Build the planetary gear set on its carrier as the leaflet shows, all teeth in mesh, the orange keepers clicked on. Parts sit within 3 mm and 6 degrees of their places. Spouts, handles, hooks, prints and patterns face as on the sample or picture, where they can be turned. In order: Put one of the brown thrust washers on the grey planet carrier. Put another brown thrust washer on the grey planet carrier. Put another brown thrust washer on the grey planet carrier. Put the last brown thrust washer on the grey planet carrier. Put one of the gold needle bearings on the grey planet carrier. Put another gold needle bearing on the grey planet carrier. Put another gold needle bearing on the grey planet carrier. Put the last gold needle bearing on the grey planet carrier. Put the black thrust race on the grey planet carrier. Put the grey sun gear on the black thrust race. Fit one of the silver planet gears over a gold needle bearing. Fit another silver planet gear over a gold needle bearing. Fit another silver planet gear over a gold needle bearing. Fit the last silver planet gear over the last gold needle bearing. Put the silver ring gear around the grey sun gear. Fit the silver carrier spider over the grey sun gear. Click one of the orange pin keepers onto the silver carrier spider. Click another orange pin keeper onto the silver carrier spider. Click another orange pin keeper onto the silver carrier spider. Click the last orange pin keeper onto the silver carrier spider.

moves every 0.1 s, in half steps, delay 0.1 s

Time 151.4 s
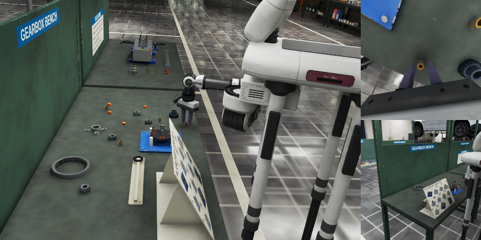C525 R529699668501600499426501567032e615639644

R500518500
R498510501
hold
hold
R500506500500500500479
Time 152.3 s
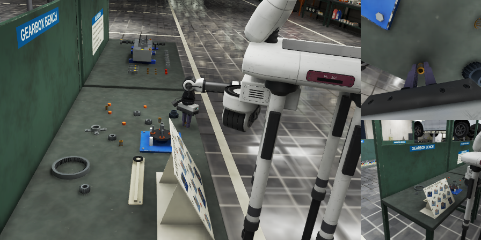C525 R529703668500600499426501567017e616641644

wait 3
R500486500
R499464498
R495428496
R492404489
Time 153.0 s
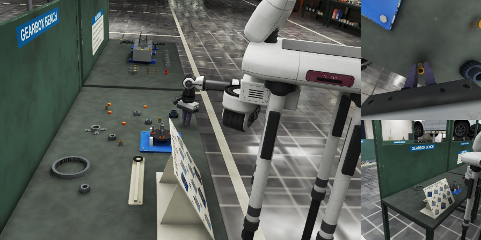C525 R528698668500600499426501567017e616640644

R480398473
R464410455e473458510
R450432435
R440454422
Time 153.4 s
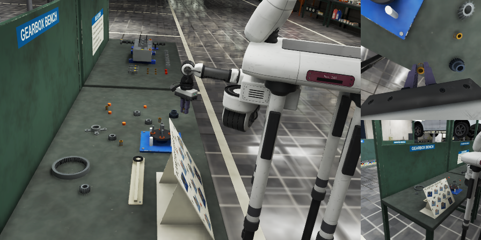C525 R523679661500600500426501567017e613630645

R434476414
R429490411
R429498408
R432502411
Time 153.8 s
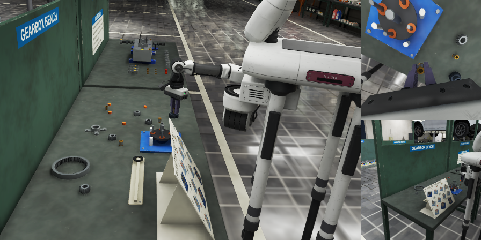C525 R510675644501600500426501567017e602625649

R439504421
R450508435
R469512461
R486516481
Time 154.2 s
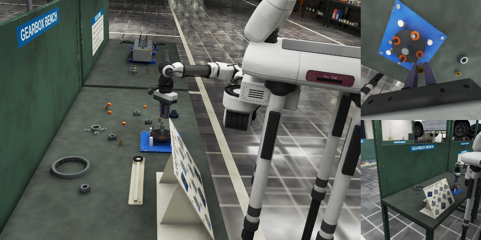C525 R499676629501600500426501567017e587623652

R496516495
R500512500
hold
R500502500
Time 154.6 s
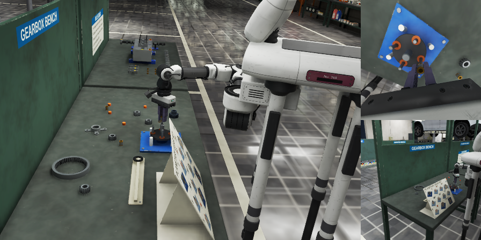C525 R498678628501600499426501567017e585624653

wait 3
R500504500
R500512500
R500520500
R500528500
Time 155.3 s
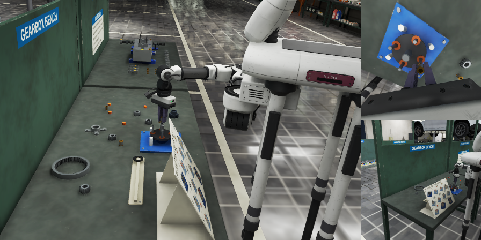C525 R498680628501600499426501567017e584624653

R500538500
R500544500
R500536500
R499522498
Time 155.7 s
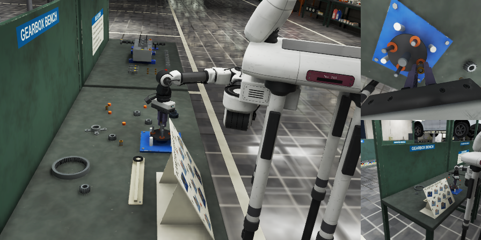C525 R498687628501600499426501567017e584628654

R500510500
hold
R500500500
hold
